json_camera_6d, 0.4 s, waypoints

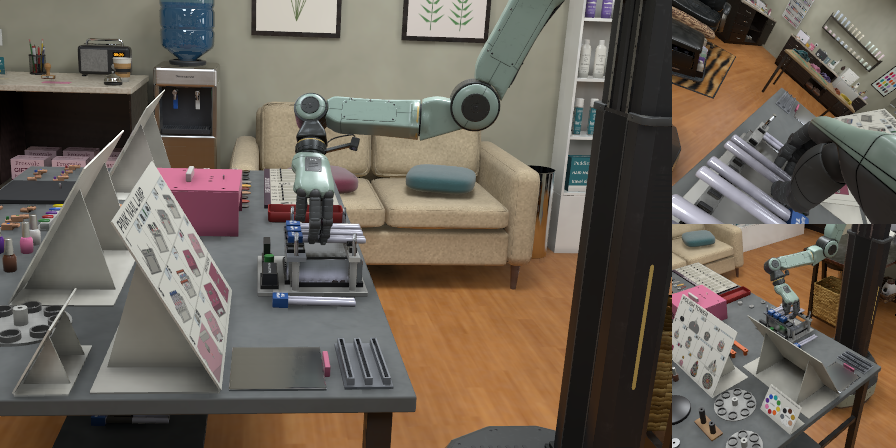R -39 19 1652, -8 96 26, 9 27 -96, 18, tips 19 38 148, 31 76 149, 8 76 149, -13 52 67. Base. Camera 577, 4 -96 -27
{"arm": {"position": [-0.039, 0.019, 1.652], "rotation": [0.993, 0.051, 0.109, 0.091, 0.267, -0.959], "gripper": 0.018, "thumb": [0.019, 0.038, 0.148], "index": [0.031, 0.076, 0.149], "middle": [0.008, 0.076, 0.149], "ring": [-0.013, 0.052, 0.067]}, "base": [0.000, 0.000, 0.000]}

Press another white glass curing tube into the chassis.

{"arm": {"position": [-0.040, 0.027, 1.654], "rotation": [0.992, 0.058, 0.114, 0.094, 0.269, -0.958], "gripper": 0.004, "thumb": [0.021, 0.064, 0.139], "index": [0.029, 0.064, 0.146], "middle": [0.007, 0.062, 0.144], "ring": [-0.013, 0.052, 0.067]}, "base": [0.000, 0.000, 0.000]}
